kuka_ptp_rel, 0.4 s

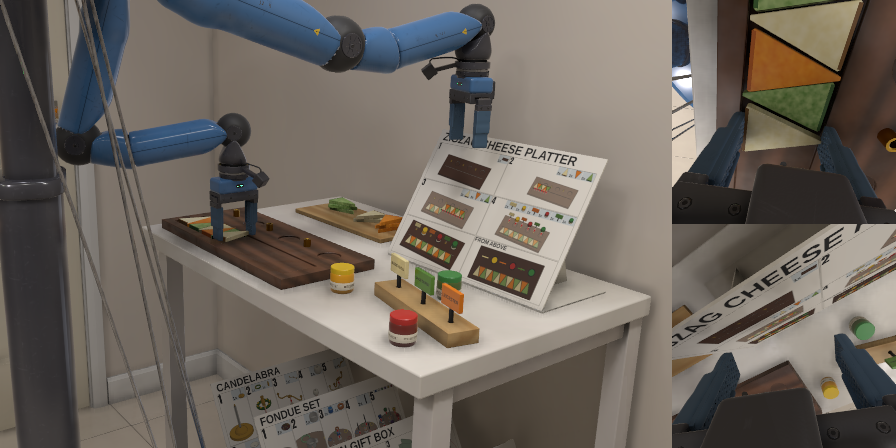R joints -15 64 40 0 -103 15, 716 -44 272, 0 0 -100, 0 -100 0, 94. L joints -7 -24 125 0 -100 117, 283 191 38, 0 0 -100, 94 34 0, 72. Torso joints 782. Base. Camera -23 -1486 520, 30 92 -26, 95 -30 2

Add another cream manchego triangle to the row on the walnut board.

L: PTP_REL {A1 0.33, A2 -0.21, A3 -0.40, A4 0.01, A5 0.58, A6 -0.33}
L: GRIP(84.9)
